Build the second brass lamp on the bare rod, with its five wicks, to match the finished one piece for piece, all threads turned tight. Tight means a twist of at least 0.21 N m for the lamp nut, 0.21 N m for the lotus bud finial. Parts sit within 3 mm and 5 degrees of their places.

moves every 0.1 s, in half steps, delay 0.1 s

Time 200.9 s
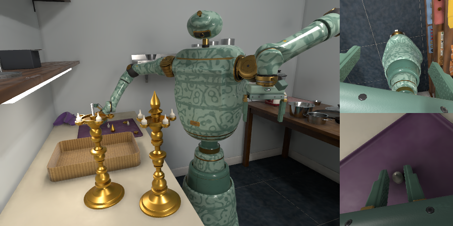C517 R359625592430571508512500599023e437530609 L582562426500600501401500511110e646480446

R500500500500500500497
R500500500500500500497
R500498500500500500497
R501498502500500500497
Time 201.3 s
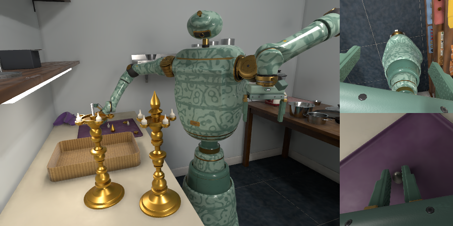C517 R359625592430571508512500599017e437530609 L582562426500600501401500511110e646480446

R500500500500500500497
hold
R502500499500500500497
hold
R500500500500500500497
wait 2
R501474497
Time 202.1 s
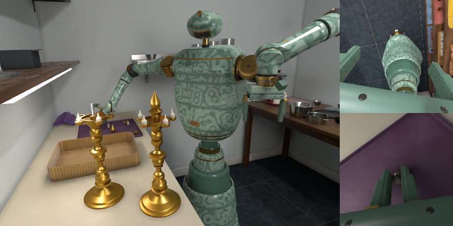C517 R359625592430571508512500599016e437530609 L582562426500600501401500511110e646480446

R503446490500498500500
R511426468500492500500
R520420439500488500500
R524428418500486500500
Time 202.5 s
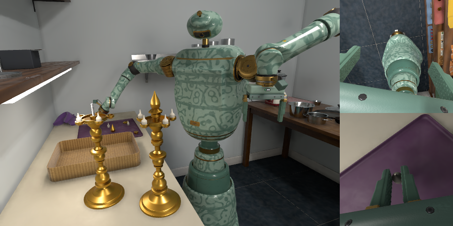C517 R361614588430571506508500600016e442523615 L582562426500600501401500511110e646480446

R528440404500482500500
R531454396500480500500
R533460395500480500500
R534464393498480501500
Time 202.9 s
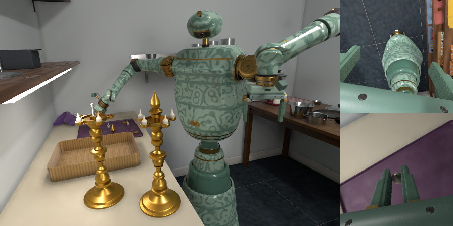C517 R368601565429571496493499600016e442522616 L582562426500600501401500511110e646480446

R534466393498480501500
R534466393500480500500
R535466395500480500500
R537464394500480500500
